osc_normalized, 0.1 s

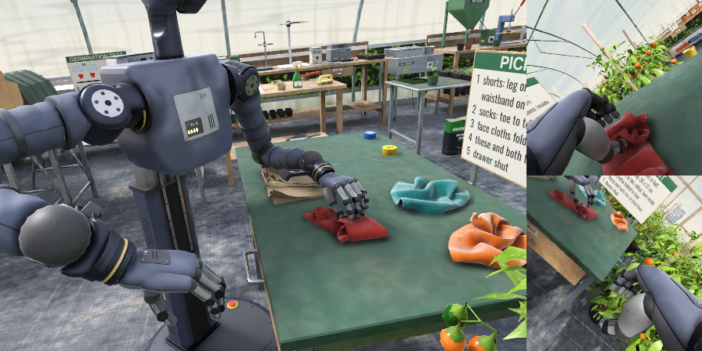R 433 -351 939, 8 12 -99, 55 82 14, 48, tips 15 16 124, 21 79 126, 4 78 125, -13 79 122, -28 81 109. L 466 137 863, 55 -32 -77, -67 39 -63, 35, tips 15 -21 124, 21 -72 125, 4 -71 125, -13 -70 123, -29 -75 110. Base. Camera 794 -590 1317, -58 72 -38, 80 60 -9

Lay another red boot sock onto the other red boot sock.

[0.000, 0.000, 0.000, 0.000, 0.000, 0.000, 0.00, 0.000, 0.000, 0.000, 0.000, 0.000, 0.000, 0.000, 0.000, 0.000, 0.000, 0.000, 0.000, 0.000, 0.000, 0.000, 0.004, -0.002, 0.008, 0.006, 0.011, 0.000, 0.16, 0.000, 0.000, 0.000, 0.003, 0.010, 0.006, 0.000, 0.000, 0.000, 0.000, 0.000, 0.000, 0.000, 0.000, 0.000, 0.000, 0.000, 0.000]
